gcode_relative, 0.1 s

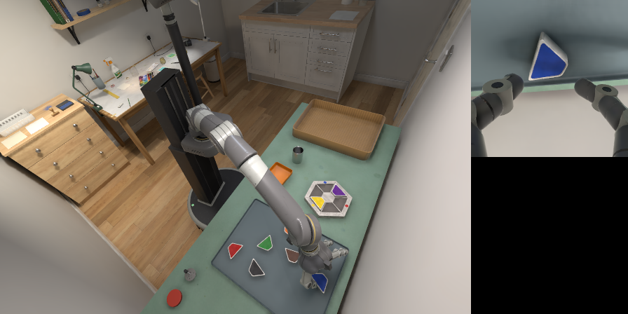R 777 -427 77, 33 -12 -94, 36 93 0, 56, tips 0 -41 176, 30 125 157, 0 39 178, -30 124 157. Base. Camera 693 -658 987, -38 53 -76, 89 42 -15

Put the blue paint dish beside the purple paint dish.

G91 G1 X0.0 Y0.0 Z0.0 A0.0 B0.0 C0.0 S56.7
